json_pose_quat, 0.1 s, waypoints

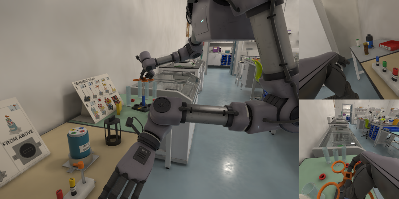R 338 -672 1042, 43 -28 -86, -65 -75 -8, 9, tips 15 28 108, 22 60 110, 5 45 63, -12 43 56, -28 40 51. L 325 315 931, 44 12 -89, -16 -96 -21, 96, tips 15 12 123, 26 -105 124, 5 -106 125, -16 -106 122, -40 -102 103. Base. Camera 213 667 1284, 6 -96 -29, -100 -6 0
{"right": {"position": [0.338, -0.672, 1.042], "rotation": [0.056, 0.898, -0.348, 0.263], "gripper": 0.009, "thumb": [0.015, 0.028, 0.108], "index": [0.022, 0.060, 0.110], "middle": [0.005, 0.045, 0.063], "ring": [-0.012, 0.043, 0.056], "little": [-0.028, 0.040, 0.051]}, "left": {"position": [0.325, 0.315, 0.931], "rotation": [0.087, -0.966, 0.104, -0.219], "gripper": 0.096, "thumb": [0.015, 0.012, 0.123], "index": [0.026, -0.105, 0.124], "middle": [0.005, -0.106, 0.125], "ring": [-0.016, -0.106, 0.122], "little": [-0.040, -0.102, 0.103]}, "base": [0.000, 0.000, 0.000]}

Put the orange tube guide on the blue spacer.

{"right": {"position": [0.340, -0.672, 1.024], "rotation": [0.059, 0.894, -0.355, 0.266], "gripper": 0.000, "thumb": [0.017, 0.038, 0.105], "index": [0.021, 0.051, 0.106], "ring": [-0.012, 0.042, 0.056], "little": [-0.027, 0.040, 0.051]}, "left": {"position": [0.325, 0.316, 0.931], "rotation": [0.087, -0.966, 0.104, -0.222]}}
